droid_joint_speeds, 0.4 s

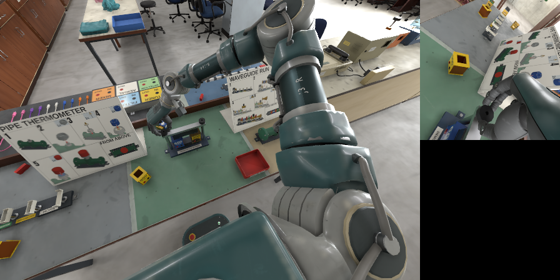R joints 108 27 -131 93 -35 31 119, 525 6 169, 0 0 -100, 5 100 0, 22, tips 15 28 124, 23 65 125, 6 64 125, -10 40 65, -22 39 58. Torso joints 800. Base. Head -24 57. Camera 118 -32 657, 49 -22 -84, -41 -91 0

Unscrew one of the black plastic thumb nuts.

[-0.31, -0.07, 0.40, -0.46, 0.01, 0.89, -0.88, 0.93, 0.000, 0.004, -0.003, -0.002, -0.008, -0.004, 0.001, -0.009, -0.004, 0.000, 0.000, -0.007, 0.001, 0.002, -0.007, 0.000, 0.000, 0.000, 0.000, 0.00, 0.00]
